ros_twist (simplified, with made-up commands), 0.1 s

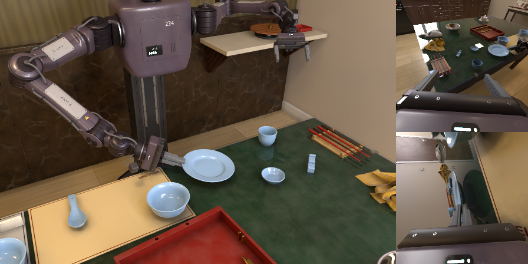R 504 -110 40, 47 82 -33, -16 -29 -94, 3. L 350 480 250, 74 -46 -50, -54 -84 -4, 110. Base. Camera 1293 -482 695, -74 41 -53, 48 87 0

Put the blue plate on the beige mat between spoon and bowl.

right_twist: {linear: {x: -0.003, y: 0.001, z: 0.078}, angular: {x: 0.00, y: 0.00, z: 0.00}}
right_gripper: {position: 0.000}
left_twist: {linear: {x: 0.000, y: 0.000, z: 0.000}, angular: {x: 0.00, y: 0.00, z: 0.00}}
left_gripper: {position: 0.110}
cmd_vel: {linear: {x: 0.000, y: 0.000}, angular: {z: 0.00}}
